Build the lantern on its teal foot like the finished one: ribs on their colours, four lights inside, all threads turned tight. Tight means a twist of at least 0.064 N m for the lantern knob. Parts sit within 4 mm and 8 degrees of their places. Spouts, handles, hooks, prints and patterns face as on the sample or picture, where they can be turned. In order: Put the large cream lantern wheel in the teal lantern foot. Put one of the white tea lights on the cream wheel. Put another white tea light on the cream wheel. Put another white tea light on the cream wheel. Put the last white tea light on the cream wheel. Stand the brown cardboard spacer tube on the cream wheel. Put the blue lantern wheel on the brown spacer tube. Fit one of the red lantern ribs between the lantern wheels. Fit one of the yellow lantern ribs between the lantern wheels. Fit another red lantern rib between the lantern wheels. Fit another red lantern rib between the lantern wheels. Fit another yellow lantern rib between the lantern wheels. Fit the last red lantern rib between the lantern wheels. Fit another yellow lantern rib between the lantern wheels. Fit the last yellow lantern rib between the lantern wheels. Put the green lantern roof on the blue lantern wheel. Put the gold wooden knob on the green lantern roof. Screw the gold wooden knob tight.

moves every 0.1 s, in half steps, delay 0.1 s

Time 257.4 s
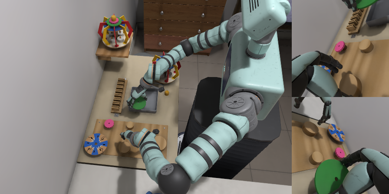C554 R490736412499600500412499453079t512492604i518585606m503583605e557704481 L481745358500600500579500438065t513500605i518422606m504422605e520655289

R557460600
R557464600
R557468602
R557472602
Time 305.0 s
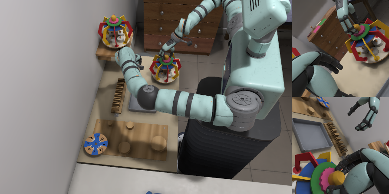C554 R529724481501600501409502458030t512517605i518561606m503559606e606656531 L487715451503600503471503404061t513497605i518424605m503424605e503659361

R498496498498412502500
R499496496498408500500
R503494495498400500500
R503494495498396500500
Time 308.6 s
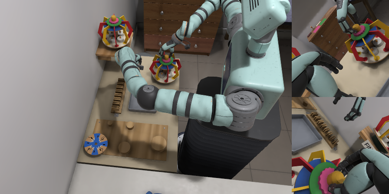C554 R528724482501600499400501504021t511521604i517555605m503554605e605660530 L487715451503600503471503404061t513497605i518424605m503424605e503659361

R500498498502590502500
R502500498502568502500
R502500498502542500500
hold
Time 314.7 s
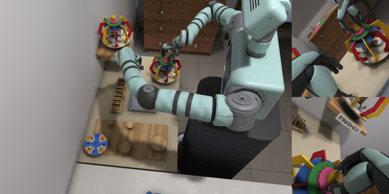C554 R528724482500600500420500560020t513521605i518555606m503552605e594677526 L487715451503600503471503404061t513497605i518424605m503424605e503659361

R502496498500468500500t500499500i500502500m500502500
R501496496500440500500t500498500i500502500m500502500
R501496496500412500500t500497500i500503500m500503500
R503496497500400500500t500497500i500504500m500507499
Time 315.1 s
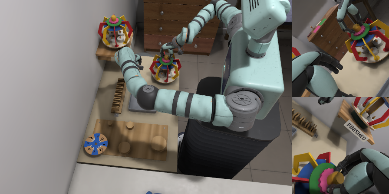C554 R528724481500600500407500537025t512519605i518558606m503555606e600671528 L487715451503600503471503404061t513497605i518424605m503424605e503659361

R503496497500398500500t500499500
R502496498498402500500t501501500i500501500m500503500
R500496498498408500500
R498496500498410500500
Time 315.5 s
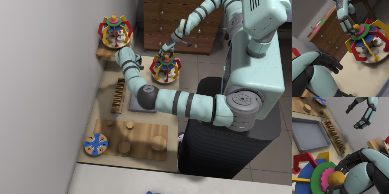C554 R529724481501600501407501462032t512517605i518561606m503561605e606656531 L487715451503600503471503404061t513497605i518424605m503424605e503659361

R500496498498410500500
R501494496498406500500
R501494496498400500500
R501494496498396500500
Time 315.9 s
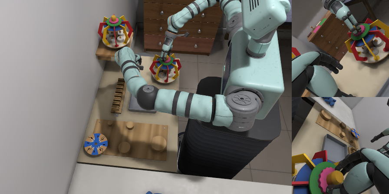C554 R528724481501600500452501412031t513518605i518561606m503561606e600657530 L487715451503600503471503404061t513497605i518424605m503424605e503659361

R503496495500396500500
R503498497502398500500
R503498497502398500500
R502496498502408500500
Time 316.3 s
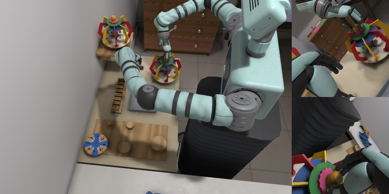C554 R529724481500600499527499404031t513518605i518561606m503561606e586665527 L487715451503600503471503404061t513497605i518424605m503424605e503659361

R502496500502428502500
R504498499502452502500
hold
R502496498502496500500
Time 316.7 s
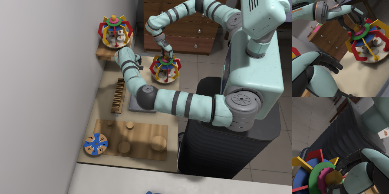C554 R529724481500600499574500432031t513518605i518561606m503561606e575666523 L487715451503600503471503404061t513497605i518424605m503424605e503658361

hold
hold
R502498498t500507500i500494500m500494500
R503498497502502500500
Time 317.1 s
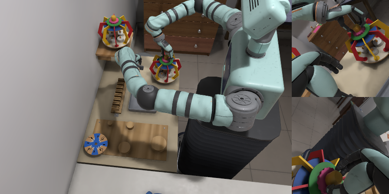C554 R529724481500600500575500434030t513518605i518561606m503561606e574666522 L487715451503600503471503404061t513497605i518424605m503424605e503658361

R503498497502504500500t500506500i500493500m500494500
R503498497500508500500t500501499i500498499m500494499
R502498498500518500500m500494499
R502500498500532500500t500505499i499497499m500499500
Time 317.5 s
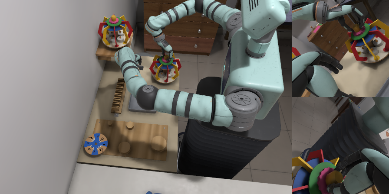C554 R529724481500600500571500430023t513519605i518556606m503553605e575666523 L487715451503600503471503404061t513497605i518424605m503424605e503658361

R502500498500560500500t501511498i499493499m500499499
R502500498500586500500t501516497i499490498m500498499
R502500498500596500500t503520495i499488497m500496498
R502500498500598502500
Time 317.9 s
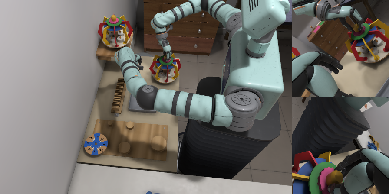C554 R528725481500600500528500404020t511521605i518555606m503552605e583666526 L487715451503600503471503404061t513497605i518424605m503424605e503658361

R502500498500600502500e569472518
R502502498498600500500
R502502498500600500500
R504502499500598500500
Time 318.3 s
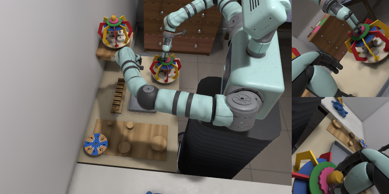C554 R528725481501600501455501411020t511521605i517555606m503552605e598660530 L487715451503600503471503404061t513497605i518424605m503424605e503659361

R503502497500594502500
R503502495498588500500e525514501
R503502495498590500500
R503502497500596502500t506518495i500488496
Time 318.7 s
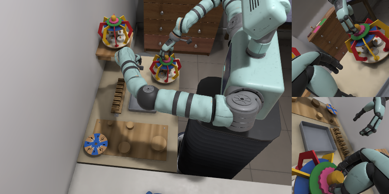C554 R529725481501600500408501461019t510522605i517555606m503553605e606656531 L487715451503600503471503404061t513497605i518424605m503424605e503659361

R501502496500600502500
R501502496500602502500
R501500496502588502500
R501500496502566502500
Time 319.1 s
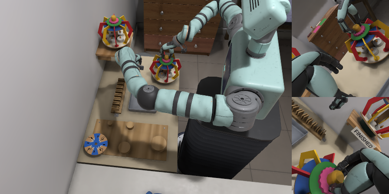C554 R529725482500600499406500533019t510522605i518555606m503553605e603669529 L487715451503600503471503404061t513497605i518424605m503424605e503659361

R499500496502538500500
R499500496502516500500t507517495
hold
hold
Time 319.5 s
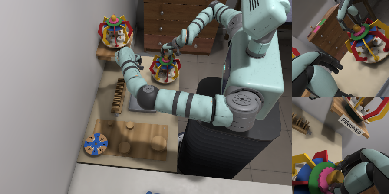C554 R528725482500600500417500555019t511522605i518555606m503553605e596677526 L487715451503600503471503404061t513497605i518424605m503424605e503659361

R501500496500498500500t505516496i499488497
R501500496500496500500t502507499i499495499m500499500
R499498496502496500500t499500500i500500499m500501500
R499498496502494500500t500499500i500501500m500501500
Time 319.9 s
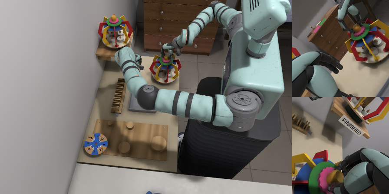C554 R529725482500600500416500554021t512521605i518556606m503553605e597677526 L487715451503600503471503404061t513497605i518424605m503424605e503659361

R501498496500484500500t500499500i500501500m500502500
R502496498500468500500t501498500i500502500m500502500
R502494498500440500500t500497500i500504500m500503500
R502494498500416500500t501496500i500504500m500505500
